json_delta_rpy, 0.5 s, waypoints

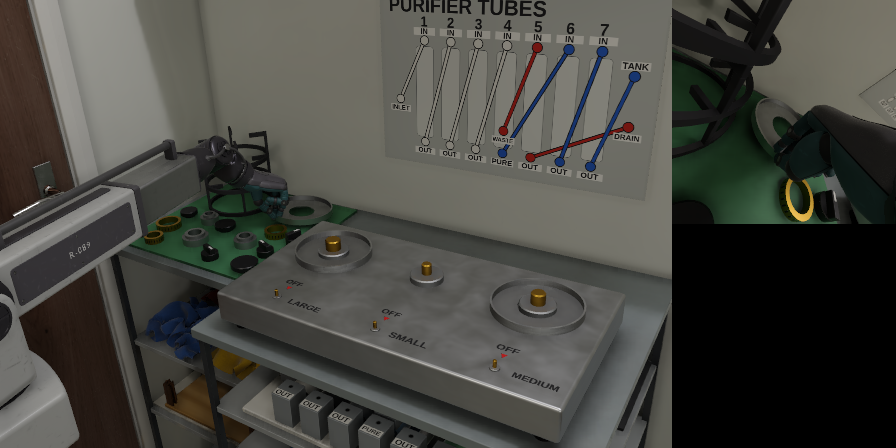R 812 70 36, 12 -5 -99, 92 -38 13, 0, tips 15 44 121, 24 54 121, 6 54 123, -8 29 70, -17 31 60. Base. Camera -281 -905 706, 73 53 -44, 56 -82 -7

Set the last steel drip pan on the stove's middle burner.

{"arm": {"position": {"x": -32.6, "y": -58.6, "z": 80.0}, "rotation": {"roll": 0.0, "pitch": 0.0, "yaw": -5.2}, "thumb": {"thumb_x": 9.3, "thumb_y": 43.0, "thumb_z": -32.9}, "index": {"index_x": -6.2, "index_y": -22.6, "index_z": -11.2}, "middle": {"middle_x": -2.0, "middle_y": -24.5, "middle_z": -15.7}, "ring": {"ring_x": 0.0, "ring_y": -0.3, "ring_z": -5.1}, "little": {"little_x": 0.1, "little_y": -0.1, "little_z": -1.6}}, "base": {"forward": 0.2, "left": 0.1, "turn_left": 0.0}}
